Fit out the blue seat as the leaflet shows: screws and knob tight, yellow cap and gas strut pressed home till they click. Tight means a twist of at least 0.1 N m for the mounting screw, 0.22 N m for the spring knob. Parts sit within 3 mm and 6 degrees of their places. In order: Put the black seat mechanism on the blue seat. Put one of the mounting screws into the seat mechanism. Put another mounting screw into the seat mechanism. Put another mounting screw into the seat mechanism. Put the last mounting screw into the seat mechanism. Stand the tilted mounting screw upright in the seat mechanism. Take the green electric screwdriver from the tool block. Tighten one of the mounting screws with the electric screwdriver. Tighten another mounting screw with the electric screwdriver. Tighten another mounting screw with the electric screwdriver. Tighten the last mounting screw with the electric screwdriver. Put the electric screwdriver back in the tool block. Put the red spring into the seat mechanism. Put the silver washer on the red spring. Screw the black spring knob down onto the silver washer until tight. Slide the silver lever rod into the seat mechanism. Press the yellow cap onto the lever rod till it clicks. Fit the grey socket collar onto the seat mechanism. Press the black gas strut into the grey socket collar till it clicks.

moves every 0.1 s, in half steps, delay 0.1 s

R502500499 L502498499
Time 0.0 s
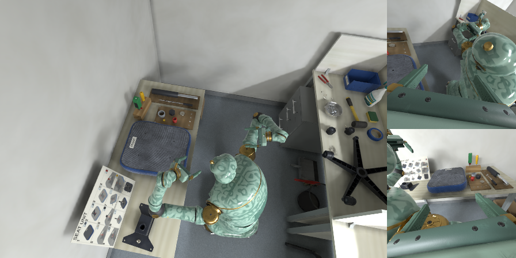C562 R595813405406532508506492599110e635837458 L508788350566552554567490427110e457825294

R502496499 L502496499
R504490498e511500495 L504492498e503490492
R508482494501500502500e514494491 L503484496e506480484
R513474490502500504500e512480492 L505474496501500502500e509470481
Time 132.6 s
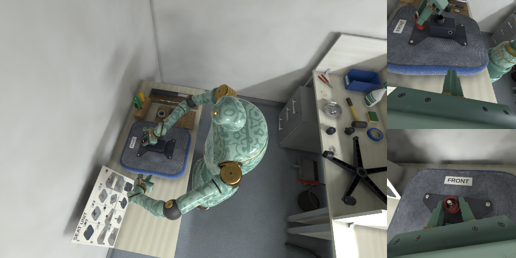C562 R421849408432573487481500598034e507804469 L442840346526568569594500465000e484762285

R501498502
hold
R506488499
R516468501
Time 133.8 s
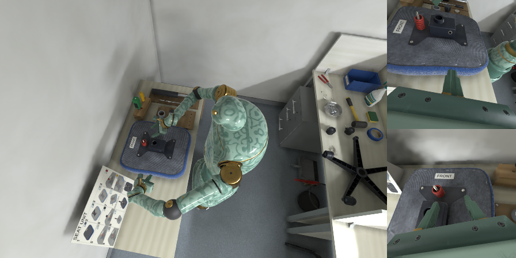C562 R440837425431572492487499599060e519802486 L442840346526568569594500465000e484762285

R565522573501512502500
R568528574501512502500
R568530574501510502500
R565530573501510502500
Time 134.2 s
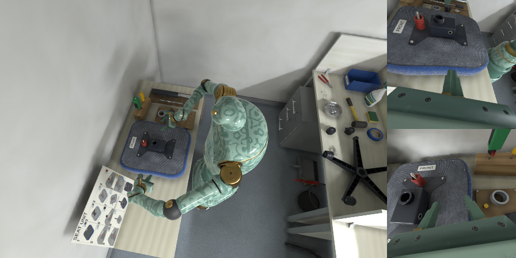C562 R455842441430571498496499600060e534797499 L442840346526568569594500465000e484762285

R564530571501510502500
R564528571499510503500
R564528571499510503500
R566528571501510502500
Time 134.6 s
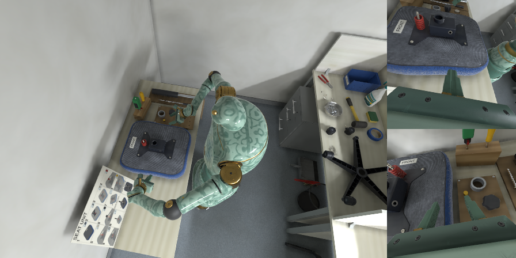C562 R471849459428570503504500600060e550784512 L442840346526568569594500465000e484762285

R567528572501510502500
R565528573501510502500
R564528571501510502500
R564526571501510502500
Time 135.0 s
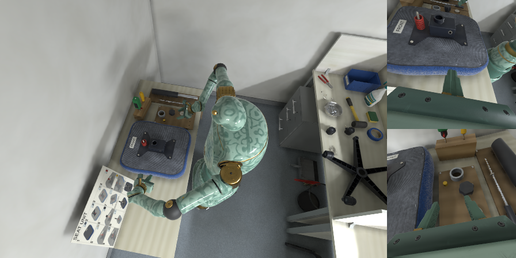C562 R484855473428569508511500599060e555774516 L442840346526568569594500465000e484762285

R550534565501508502500
R523548549501506502500
R505544529501504502500
R501522513
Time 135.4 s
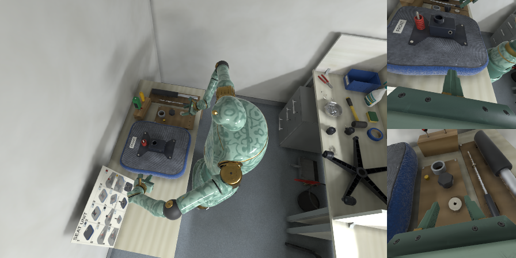C562 R492864485428568512516500599060e558770517 L442840346526568569594500465000e484762285

hold
hold
hold
R491520500499500498500
